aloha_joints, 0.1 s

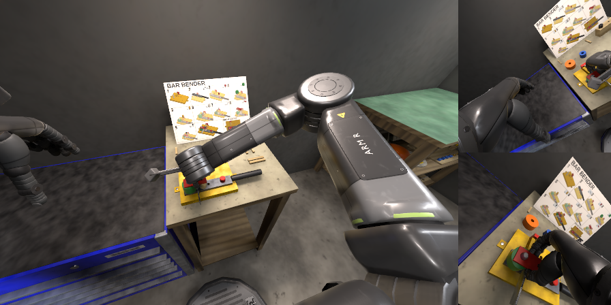R joints 108 18 -113 114 -125 75 -74, 456 -13 73, 4 -2 -100, 100 -1 4, 31, tips 15 18 124, 24 64 125, 6 65 125, -10 43 56, -22 42 51. L joints 98 56 -49 130 85 -111 67, 362 219 301, 0 -1 -100, -100 0 0, 96, tips 15 13 123, 21 -106 124, 4 -106 125, -12 -107 121, -28 -103 103. Torso joints 283. Base. Head -17 40. Camera 97 -24 519, 70 -23 -68, -29 -96 2
[1.708, 0.979, -0.857, 2.270, 1.481, -1.933, 1.169, 1.00, 0.015, 0.013, 0.123, 0.021, -0.106, 0.124, 0.004, -0.106, 0.125, -0.012, -0.107, 0.121, -0.028, -0.103, 0.103, 1.882, 0.311, -1.976, 1.991, -2.178, 1.312, -1.295, 0.33, 0.015, 0.018, 0.124, 0.024, 0.064, 0.125, 0.006, 0.065, 0.125, -0.010, 0.043, 0.056, -0.022, 0.042, 0.051, 0.283, 0.000, 0.000, 0.000, -0.300, 0.700]

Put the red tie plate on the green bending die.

[1.708, 0.980, -0.857, 2.270, 1.481, -1.933, 1.169, 1.00, 0.015, 0.013, 0.123, 0.021, -0.106, 0.124, 0.004, -0.106, 0.125, -0.012, -0.106, 0.122, -0.028, -0.104, 0.102, 1.882, 0.310, -1.976, 1.992, -2.179, 1.313, -1.293, 0.18, 0.015, 0.021, 0.124, 0.024, 0.063, 0.125, 0.006, 0.063, 0.125, -0.010, 0.043, 0.056, -0.022, 0.042, 0.051, 0.283, 0.000, 0.000, 0.000, -0.300, 0.700]
